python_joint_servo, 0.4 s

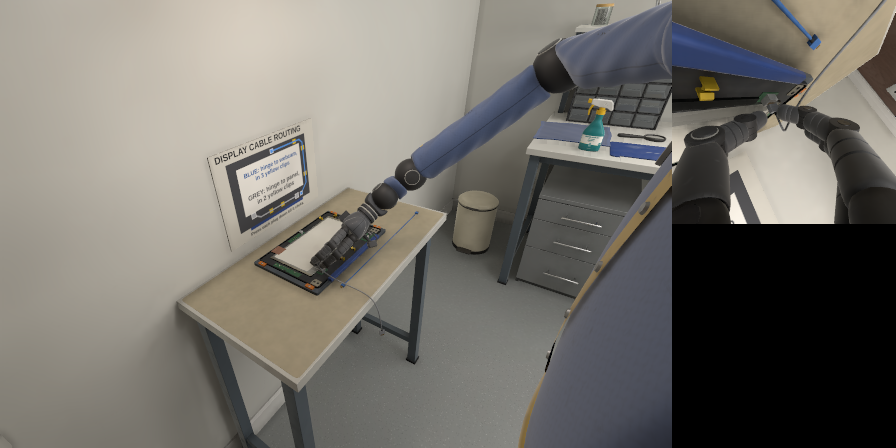R joints 73 54 -115 95 -3 24 5, 758 -172 873, 21 84 -50, -69 48 53, 32, tips 0 -34 177, 15 1 169, -15 40 178. Torso joints 846. Base. Camera 164 330 1468, 61 -59 -52, -72 -70 -5
arm.servo_j([1.279, 0.947, -2.011, 1.659, -0.055, 0.416, 0.094])
arm.gripper.move(0.032)
arm.move_thumb(0.000, -0.034, 0.177)
arm.move_index(0.015, 0.001, 0.169)
arm.move_middle(-0.015, 0.040, 0.178)
torso.move(0.846)
base.move(0.000, 0.000, 0.000)

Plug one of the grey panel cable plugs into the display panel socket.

arm.servo_j([1.276, 0.945, -2.012, 1.658, -0.058, 0.416, 0.098])
arm.gripper.move(0.006)
arm.move_thumb(0.000, -0.008, 0.176)
arm.move_index(0.015, -0.007, 0.166)
